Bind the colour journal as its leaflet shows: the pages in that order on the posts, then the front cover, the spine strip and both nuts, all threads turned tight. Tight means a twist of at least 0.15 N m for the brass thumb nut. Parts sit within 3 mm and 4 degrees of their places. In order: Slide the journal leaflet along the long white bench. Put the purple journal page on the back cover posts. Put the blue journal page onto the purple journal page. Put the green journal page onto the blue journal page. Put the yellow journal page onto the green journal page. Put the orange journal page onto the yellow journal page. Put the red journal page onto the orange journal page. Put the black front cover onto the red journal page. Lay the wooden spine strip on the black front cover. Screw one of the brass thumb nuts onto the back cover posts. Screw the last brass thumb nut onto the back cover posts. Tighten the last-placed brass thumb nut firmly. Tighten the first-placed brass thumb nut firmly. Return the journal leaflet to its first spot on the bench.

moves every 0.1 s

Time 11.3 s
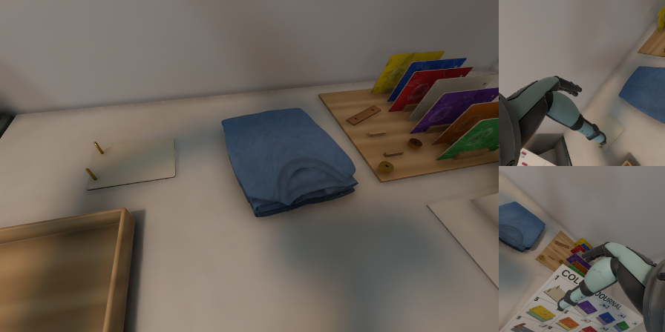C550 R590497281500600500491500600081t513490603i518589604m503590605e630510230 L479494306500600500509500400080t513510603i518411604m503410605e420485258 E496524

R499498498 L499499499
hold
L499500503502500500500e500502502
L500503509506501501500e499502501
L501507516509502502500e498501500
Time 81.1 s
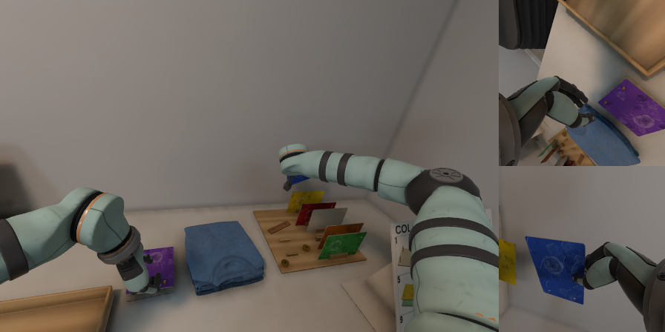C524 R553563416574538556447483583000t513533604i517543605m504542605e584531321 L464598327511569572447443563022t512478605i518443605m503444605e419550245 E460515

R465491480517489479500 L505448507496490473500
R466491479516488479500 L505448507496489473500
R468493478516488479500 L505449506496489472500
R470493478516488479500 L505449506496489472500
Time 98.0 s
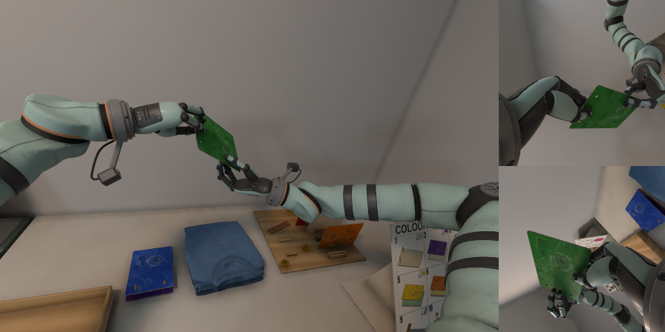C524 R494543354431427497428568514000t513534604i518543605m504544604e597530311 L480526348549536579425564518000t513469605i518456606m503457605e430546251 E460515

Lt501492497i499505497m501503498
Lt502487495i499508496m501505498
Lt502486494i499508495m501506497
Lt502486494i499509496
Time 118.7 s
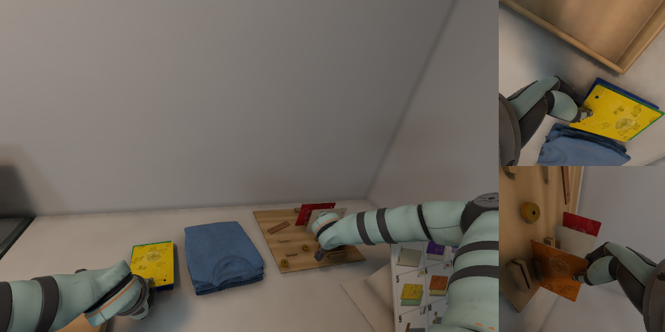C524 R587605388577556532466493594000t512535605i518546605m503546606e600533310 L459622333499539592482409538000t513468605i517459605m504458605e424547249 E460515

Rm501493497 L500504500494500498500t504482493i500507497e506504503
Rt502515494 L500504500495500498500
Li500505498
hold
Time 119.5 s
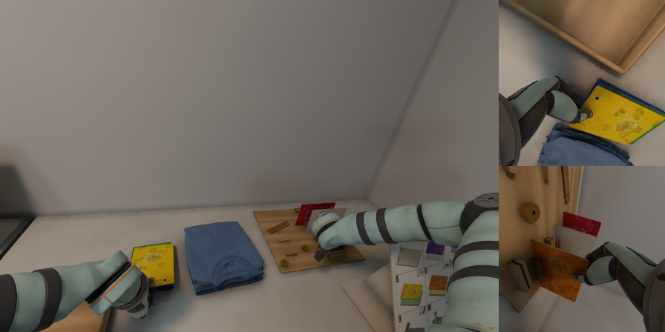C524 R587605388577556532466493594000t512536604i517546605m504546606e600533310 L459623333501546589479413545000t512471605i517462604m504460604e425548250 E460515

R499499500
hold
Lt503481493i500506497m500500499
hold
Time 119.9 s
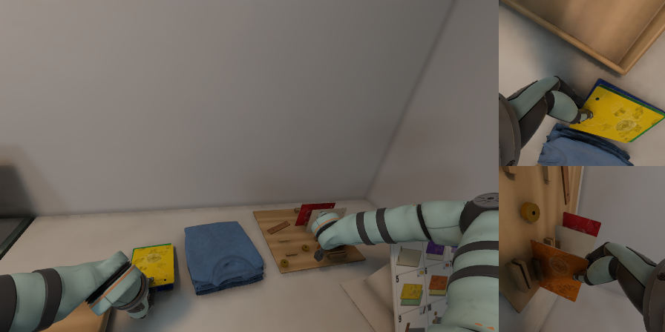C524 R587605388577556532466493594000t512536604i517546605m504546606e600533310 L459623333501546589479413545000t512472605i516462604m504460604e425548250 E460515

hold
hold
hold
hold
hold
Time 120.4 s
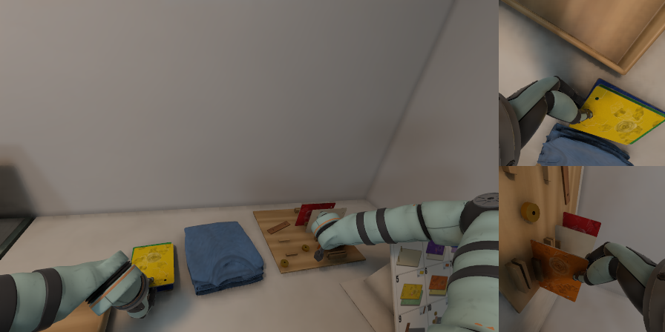C524 R587605388577556532466493594000t512536604i517546605m504546606e600533310 L459623333501546589479413545000t511471605i516462604m504459603e425548250 E460515

L500501499500500501500
L500499499501500501500
L499499499503500501500
L499498499503500501500
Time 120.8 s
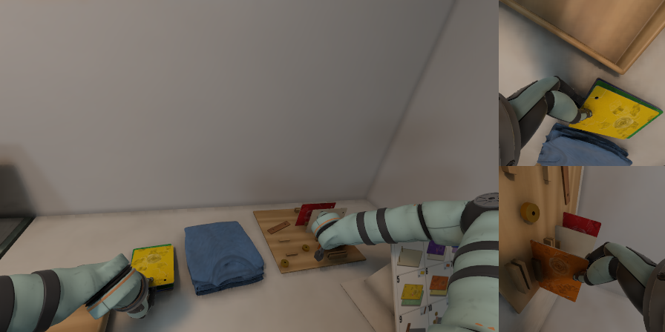C524 R587605388577556532466493594000t512536604i517546605m504546606e600533310 L459622333500543590480412543000t512469604i516460605m504458604e425547249 E460515

L499499499502500501500
L499499498t503485495i500510496m500505498
hold
L499499498
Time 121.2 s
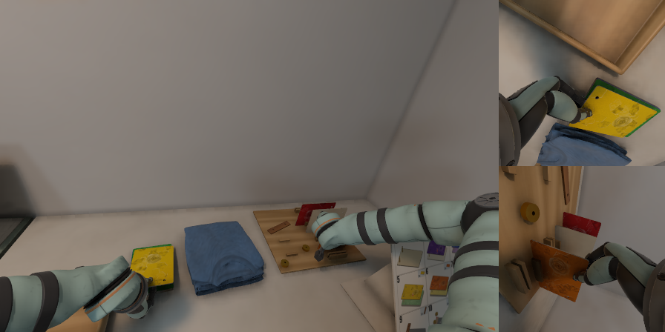C524 R587605388577556532466493594000t512536604i517546605m504546606e600533309 L459622333500542591481411541000t512469604i518460605m504457605e425546249 E460515

L499499498
hold
Rt503514495m500492496
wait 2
L500497499
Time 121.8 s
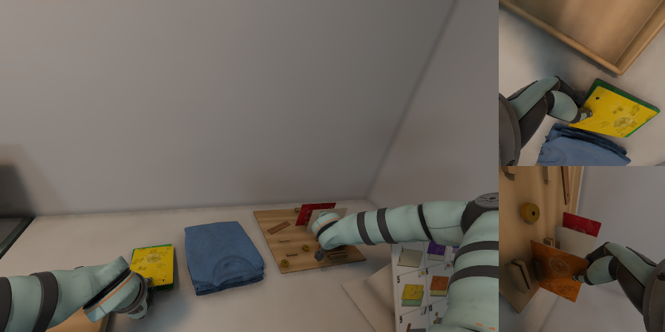C524 R587605388577556532466493594000t512535605i517545605m503545605e601533309 L459622333500542591481411541000t512469605i519460605m503458605e425546249 E460515

L500495499502499501500
L499494501506499502500
L499493503510500503500
L500493503510500504500
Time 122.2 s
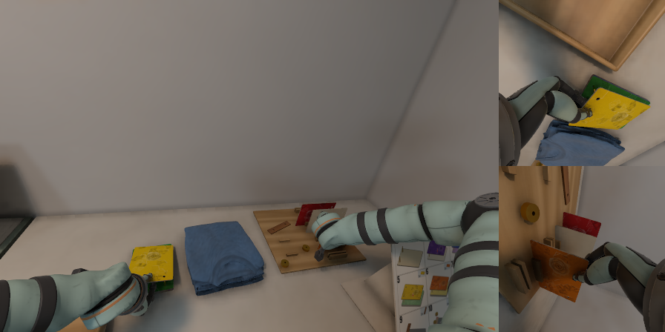C524 R587605388577556532466493594000t512535605i517545605m503545605e601533309 L459620334498532595484406531000t512469604i519461605m503458605e425545248 E460515

L500495502508500503500
L501497501505500501500
hold
hold
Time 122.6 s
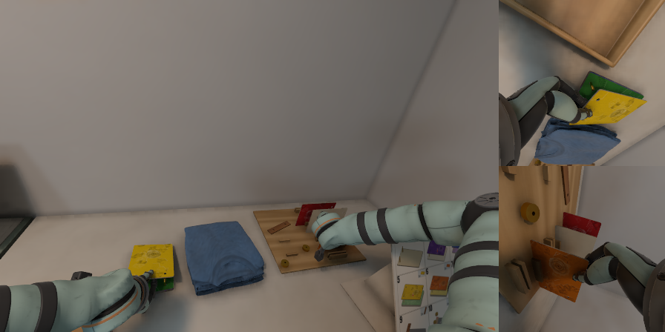C524 R587605388577556532466493594000t512535605i517545605m503545605e601533309 L459619335497527596486404526000t512469605i519461605m503458605e425545248 E460515

hold
hold
L500500497502500498500
L500502497503499496500
L500504497503498495500
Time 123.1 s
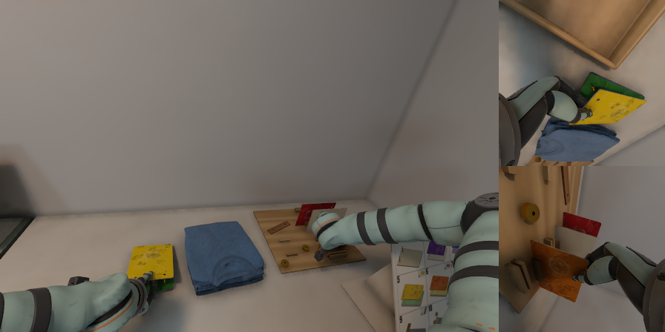C524 R587605388577556532466493594000t512535605i517545605m503545605e600533309 L459620335497525597483404524000t512469605i519461605m503458605e423547248 E460515

L501504497502498494500
L501503497500499495500t503484494i497510495e498506499
L500502498497499496500
L500502498495499497500
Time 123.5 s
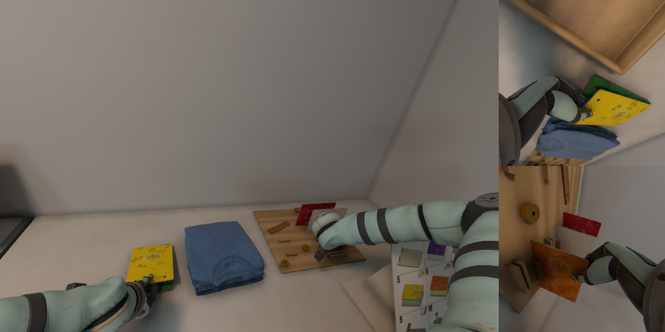C524 R587605388577556532466493594000t512535605i517545605m503545605e601533309 L459622334497526596475406525000t512469605i521462604m503458605e422549247 E460515

L500502498494500498500
L500502499494500498500
L501501499494500498500e507497504
L500501498494500498500t504483494i495510495m501506497
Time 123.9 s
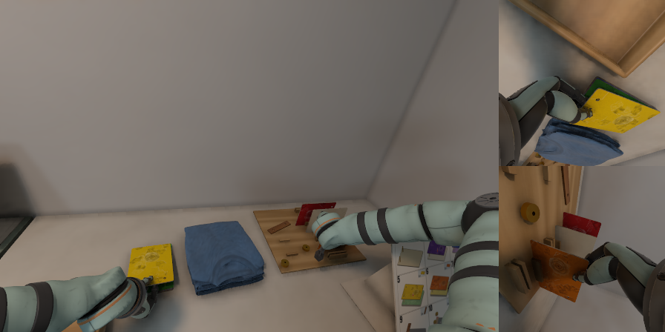C524 R587605387577556532466493594000t512535605i517545605m503545605e601533309 L459623334498535594472410533000t512469605i521462604m503457605e424547248 E460515

L500502498493500497500
L500501499493500498500
L500501499495500498500
L500500498497500499500
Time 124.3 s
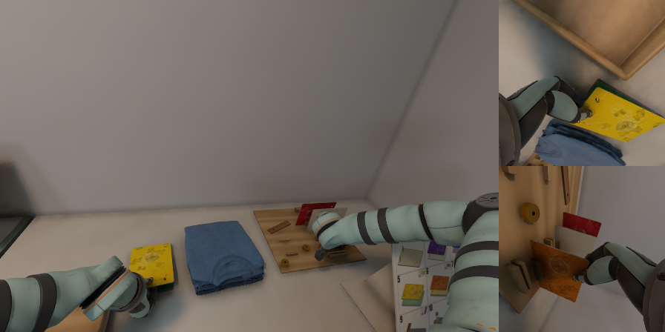C524 R587605387577556532466493594000t512535605i517545605m503545605e601533309 L459625334499543590469414540000t512469605i518461605m505457605e425548249 E460515

Lt505484494i498510495
hold
hold
R499490499 L500498499497500499500t503488496i495509496m499505497
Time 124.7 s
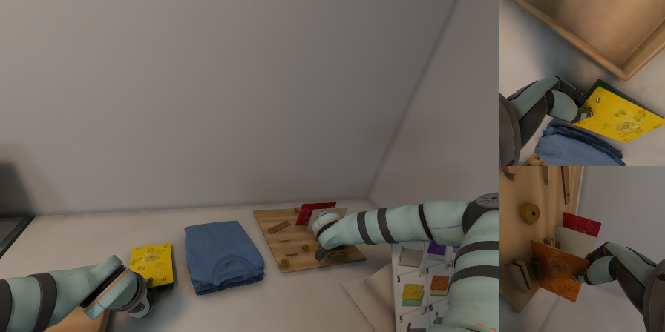C524 R587605387577556532466493594000t512535605i517545605m503545605e601533309 L459625334499543590469414541000t513469605i521462604m505457605e425549249 E460515

R498481498 L500498499494500498500t501496499i497504498m500502499
R495470497 L500497498492500497500t499500500i499500500m500499500
R492462496 L501496498491500496500t501500500i499498501
R489457496 L501496498491500496500t501500499m500497500
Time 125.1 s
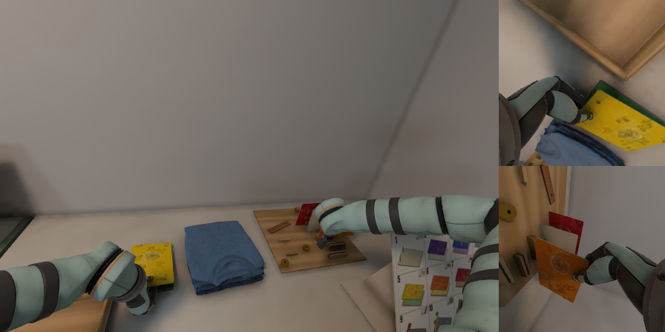C524 R584591386576556532466493594000t513535605i517545605m503544605e603529305 L459624333501554584465422551002t511473605i521460605m505456606e425550249 E460515

R487454496t501515494 L501496496492500497500t501500499i500497501m501497500
R485454495 L503495490494500498500t501504499i500493500m501494500
R482456494501500498500 L505492485496500498500t501510499i500483498m500489500
R474465491505497494500 L506479483497499496500t501508500i499483500m499491500
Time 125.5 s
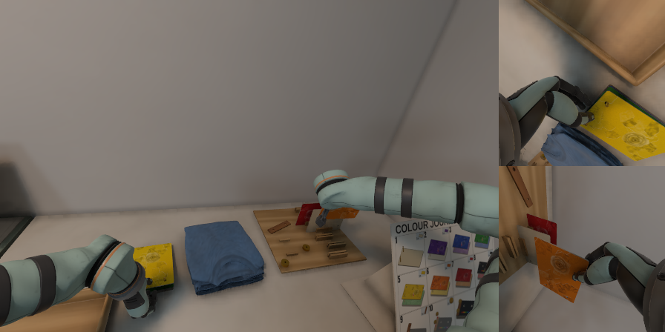C524 R577573384577554533465493593000t512535605i517545605m503544605e605526301 L461622329504561579461428557016t512478604i521450605m505448605e425549248 E460515

R464475489510494490500 L506465486498497492500t500503500i498489500e488480493
R454485488514492485500 L506454494497495484500t500498500m499497500e486485491
R448492487516490482500 L506446501495493477500i498501500m499499500
R447494486518489480500 L505443506495491473500
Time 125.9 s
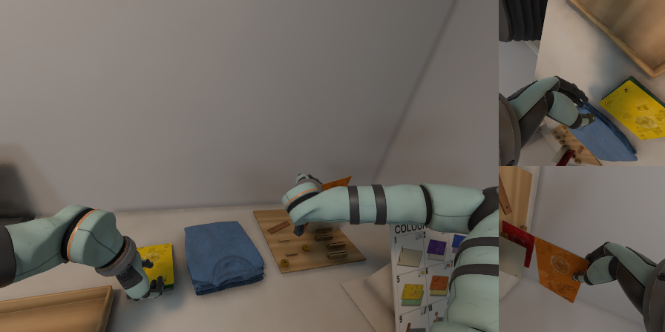C524 R557566380581527553450483585000t512535605i517545605m503544605e599530309 L464602328513563577439444556022t512478604i518443605m504443605e418542245 E460515

R449493486518488480500 L505442507495491472500
R452491485517487480500e474517525 L505441507495491472500
R456490485517487479500e476515521 L506441506496491472500
R460488486517487479500e477513517 L506442506496491471500
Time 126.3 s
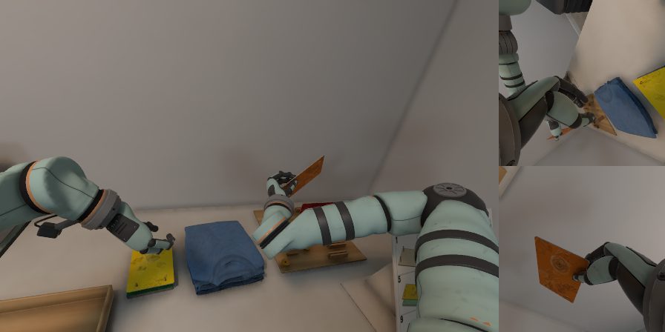C524 R537561374571487569430481569000t512535605i517545605m503544605e589536319 L468577331528560575415479549021t513478604i518444605m504444605e415542242 E460515

R463489486516487479500 L505442507495491471500
R466488487516487479500 L505443507495490471500
R470489488516487479500 L506444506495490471500
R473489489516486480500 L506443506496490472500
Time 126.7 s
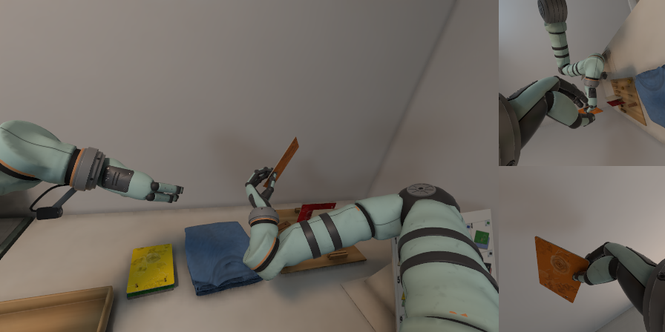C524 R522556369548451573414490550000t512535605i517545605m503544605e584540323 L470553335541551576409520536021t513478604i518444605m504444605e415543242 E460515

R476489489517486480500 L506443506496490472500
R480490490517487479500 L505444505495491471500
R482491492517487479500 L505446505496491472500
R483492492516487479500 L505456504497492478500
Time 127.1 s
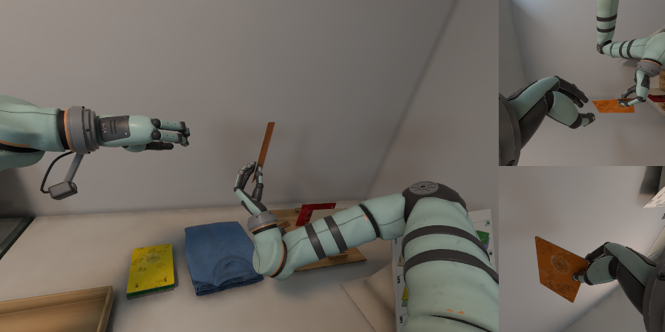C524 R512551365516424563405507532000t512535605i517545605m503544605e585538322 L473529338548539579420557521021t513478604i518444605m504444605e415543242 E460515

R485493493516487479500e506490494 L504467503498494484500
R488493494517487479500t500514494i500491496 L502481501499497490500
R489494494517487478500
R490495494517488478500
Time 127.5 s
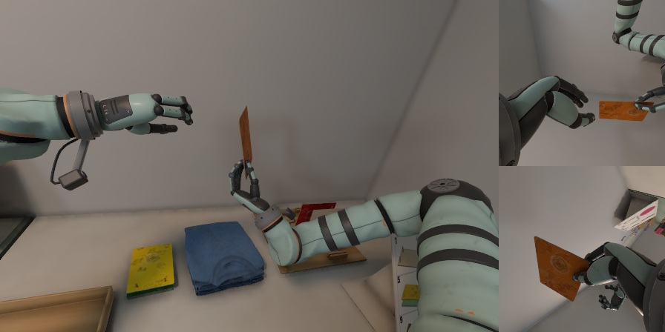C524 R506548362485412544406526520000t512535605i517545605m503544605e589534319 L474523339550534580427566517021t513478604i518444605m504444605e416543243 E460515

R491495495517488479500
R492495496516488479500
R492495496516488478500i500493497
R493495496517488478500
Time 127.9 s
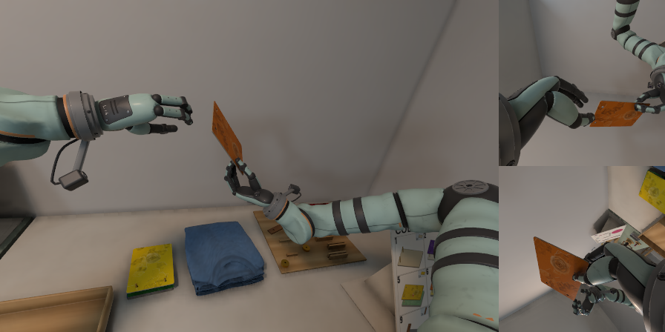C524 R500546359449415512416553513000t512535605i518545605m503544605e594532315 L474523339550534580427566517021t513478604i518444605m504444605e416543243 E460515

R494495497516489479500
R495496498513492483500
R496497498509494488500
R498497498505497494500
